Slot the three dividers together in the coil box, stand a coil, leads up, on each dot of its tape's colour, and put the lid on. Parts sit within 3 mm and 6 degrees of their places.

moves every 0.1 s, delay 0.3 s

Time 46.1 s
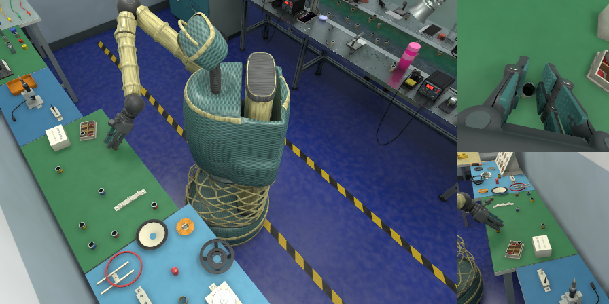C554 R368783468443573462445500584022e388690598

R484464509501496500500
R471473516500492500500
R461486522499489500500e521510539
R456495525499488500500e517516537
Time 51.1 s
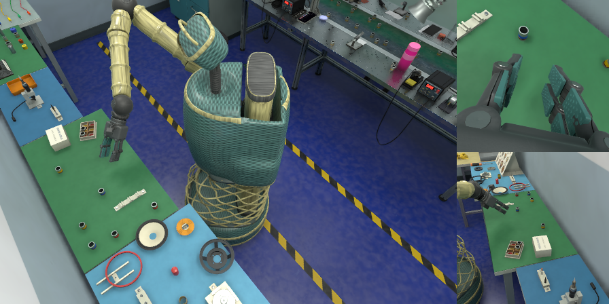C554 R377772439469573439411499545041e386684588

R539500461499497500500e488502452
R538500462e491500450
R538499462500498500500
R539500462500497500500
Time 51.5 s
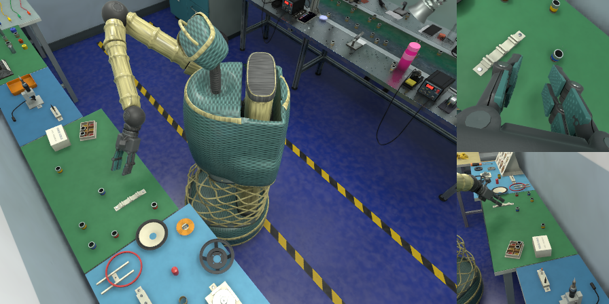C554 R393772423471573438409499542041e380682568

R539500462499497500500
R538500462499497500500
R537500463
R533501467500498500500
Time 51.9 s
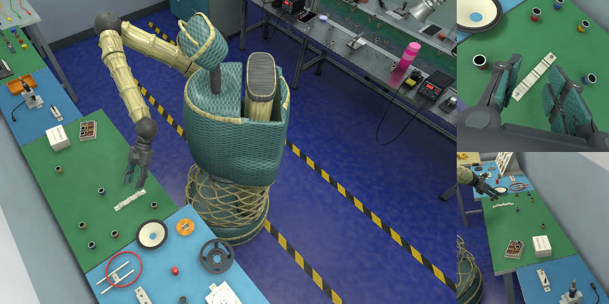C554 R410772406473573437408499539041e377681545

R523507477
R513511488
R505509496499499499500
hold
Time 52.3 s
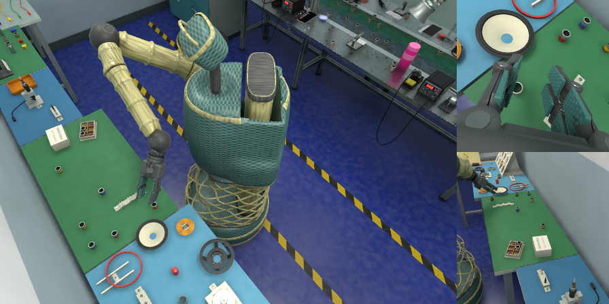C554 R424773391475573436407499536041e379681523

R500500500
hold
R500501500
R500508501
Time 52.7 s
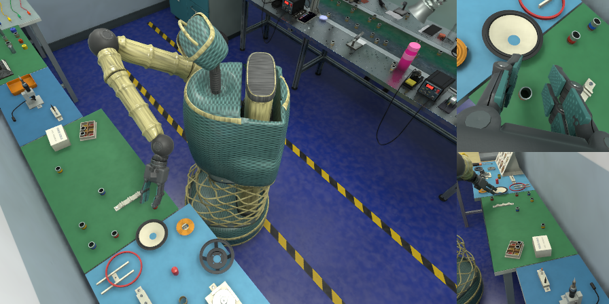C554 R426776389476573436406500535041e378683517

R500515501
R500518500
R500516501
R501509501
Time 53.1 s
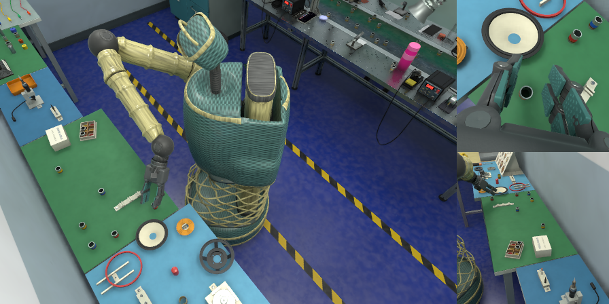C554 R426778390476573436406500535041e378684517

hold
hold
R500500500500500500477
hold
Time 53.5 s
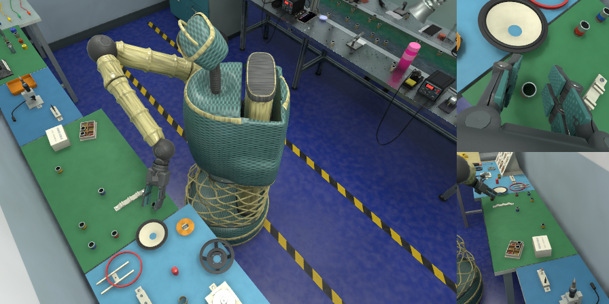C554 R427783390476573436406500535041e376689515

hold
hold
R500498500
R500488500
R499476501
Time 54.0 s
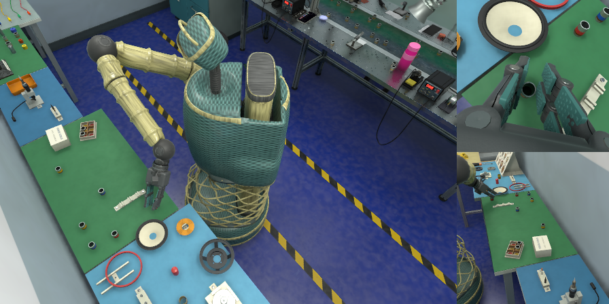C554 R427783390476573436406500535022e376689515

R494466507500502500500
R486463514500503500500
R476472525500504500500
R467486534500506500500
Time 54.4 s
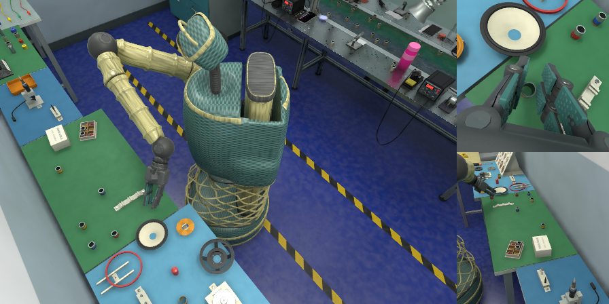C554 R426778390476573436406500535022e377686517

R463496538500507500500
R462499538500508500500
R463500538501508500500
R462500538501508500500
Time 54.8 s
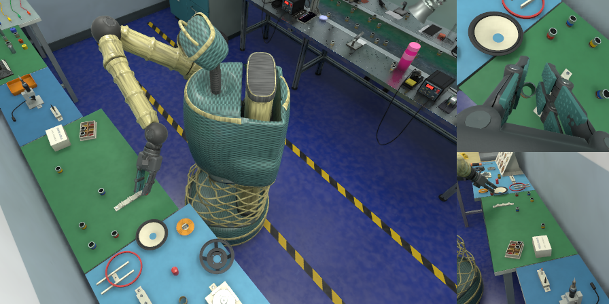C554 R417767400472572437409500541022e379678534

R462500538500507500500
R462500539500507501500
R462499539501508501500
R463499539501508500500
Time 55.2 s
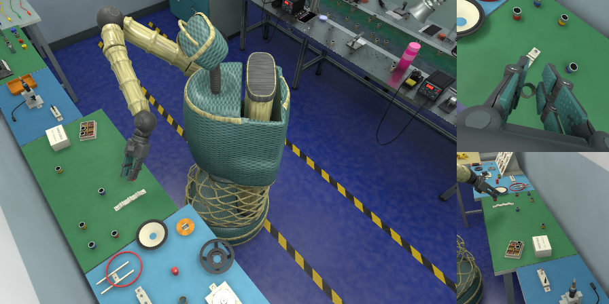C554 R401766416465573441414500551022e379679555

R463500538501508500500
R462500538500508500500
R462500538500507500500
R463499538500507500500
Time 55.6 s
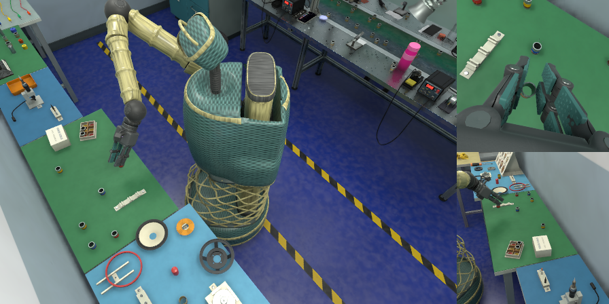C554 R385766433459572445420500560022e383681575

R463499539501508500500
R462500539501508500500
R462500538500508500500
R463500538500508501500
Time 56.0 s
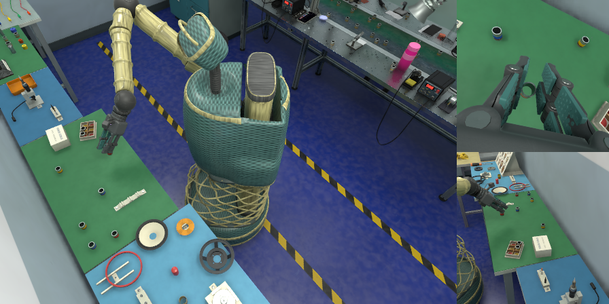C554 R369766450453572449427500568022e388685593

R463499538501507501500
R463499538501507500500
R464499537500507500500
R468500534500507500500
